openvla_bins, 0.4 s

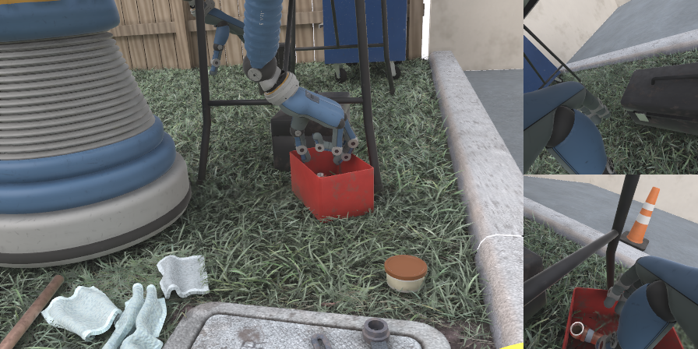R 164 -56 1317, 9 81 58, 99 -3 -11, 60, tips 26 32 198, 42 118 200, 11 118 199, -18 65 107. L -93 -399 1770, 8 93 35, -87 24 -43, 154, tips 26 17 196, 37 -167 198, 7 -168 200, -22 -169 194. Camera 561, -8 -93 -35

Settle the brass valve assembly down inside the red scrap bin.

108 92 95 128 128 128 133 128 126 128 128 130 128 128 130 128 128 128 128 128 128 128 128 128 128 255 128 128 128 128 128 128 128 128 128 128 128 128
